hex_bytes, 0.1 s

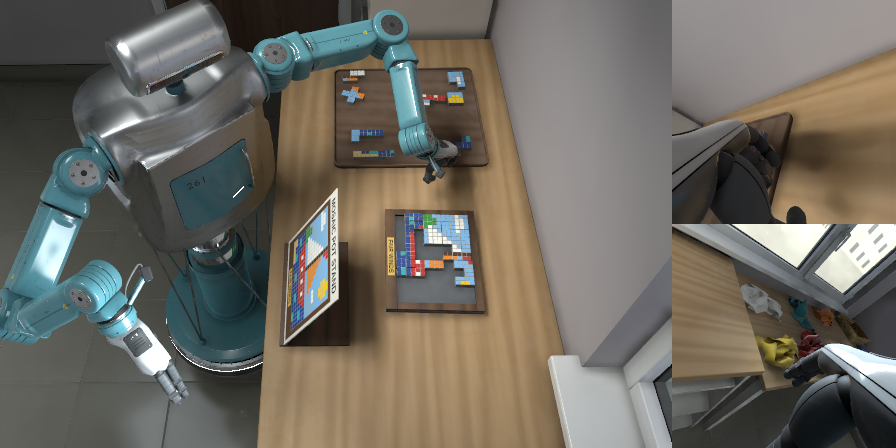R -332 1069 428, 0 100 0, 65 0 -76, 96, tips 15 -12 123, 21 106 124, 4 106 125. L 258 1256 1048, 0 100 -1, -73 -1 -68, 32, tips 16 -15 108, 16 -80 109, 6 -44 74. Base. Camera 1299, -1 82 58, 100 2 0

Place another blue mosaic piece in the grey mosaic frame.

8008008008008008000008008008008008008008008008007DB6C480680A80066CAA5800800800800800800800800800800800800
